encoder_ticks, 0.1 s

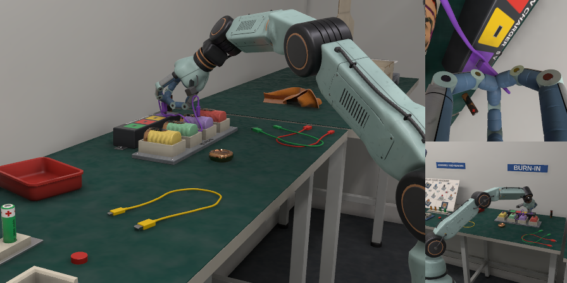R joints 39 40 47 45 51 -57, 704 -383 81, 71 1 -70, 70 4 71, 0, tips 0 -5 130, 9 2 131, -9 2 131. Torso joints 27. Base. Camera -41 950 381, 40 -88 -26, -91 -42 3
2490,2508,2577,2560,2624,1395,0,0,-5,130,9,2,131,-9,2,131,27,0,0,2048

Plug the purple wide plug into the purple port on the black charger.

2490,2506,2588,2565,2619,1388,14,0,10,116,-15,-9,106,15,-9,106,27,0,0,2048
